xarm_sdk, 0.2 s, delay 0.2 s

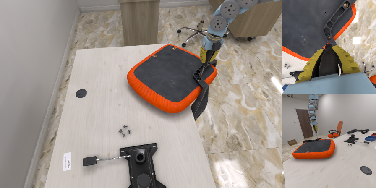R 784 -68 242, 0 0 -100, -79 -61 0, 17. Base. Camera 772 720 854, 28 -56 -78, -90 -44 -2
arm.set_servo_cartesian([784.1, -67.9, 242.5, -179.8, -0.1, -52.2])
arm.set_gripper_position(160)
base.move(0.0, 0.0, 0.0)

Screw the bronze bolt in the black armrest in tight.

arm.set_servo_cartesian([783.2, -68.6, 241.4, -179.9, 0.0, -87.6])
arm.set_gripper_position(45)
base.move(0.0, 0.1, 0.0)
